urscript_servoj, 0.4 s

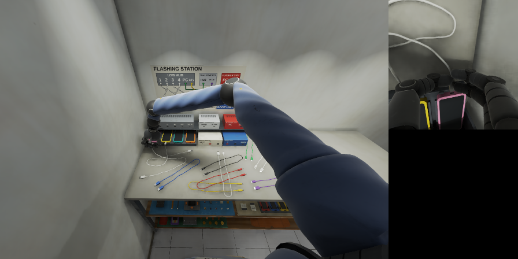R joints 90 7 -109 79 -55 0 85, 841 200 47, 12 26 -96, 18 94 28, 0, tips 0 -13 159, 15 5 159, -15 12 160. Torso joints 761. Base. Camera 143 -17 766, 75 -11 -65, -15 -99 0
servoj([1.5639, 0.1146, -1.9050, 1.3845, -0.9512, 0.0048, 1.4853])
rq_move(255)
set_thumb([0.000, -0.013, 0.159])
set_index([0.015, 0.005, 0.159])
set_middle([-0.015, 0.012, 0.160])
set_torso([0.761])
set_base([0.000, 0.000, 0.0000])

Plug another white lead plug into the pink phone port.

servoj([1.5551, 0.1172, -1.9038, 1.3702, -0.9364, 0.0048, 1.4708])
set_thumb([0.000, -0.011, 0.157])
set_index([0.015, 0.004, 0.159])
set_middle([-0.015, 0.008, 0.159])
set_base([0.000, 0.000, -0.0004])
